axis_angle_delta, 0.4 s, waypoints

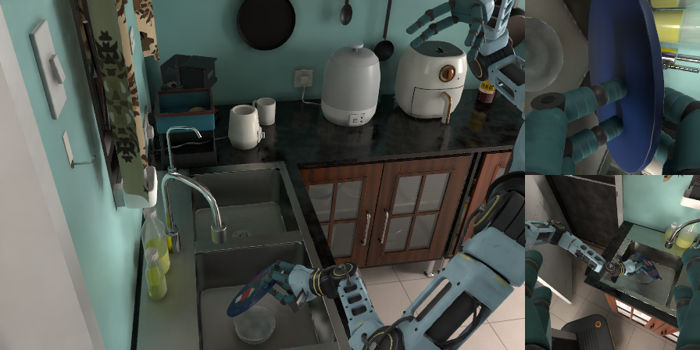R 320 -61 801, 21 82 -53, 95 -29 -8, 112, tips 19 -66 131, 19 66 131, -19 66 131, -19 -66 131. L 524 228 218, 86 11 -50, 49 7 87, 0, tips 19 19 128, 19 4 122, -19 3 122, -19 18 129. Camera 69 896 1106, 48 -67 -57, -81 -59 0

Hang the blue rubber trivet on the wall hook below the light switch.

right position: 0.0 0.0 0.0
left position: -0.2 0.0 0.6; thumb: 0.0 -1.8 -0.9; index: 0.0 0.6 -0.1; middle: 0.0 0.9 -0.3; ring: 0.0 -3.2 -2.1
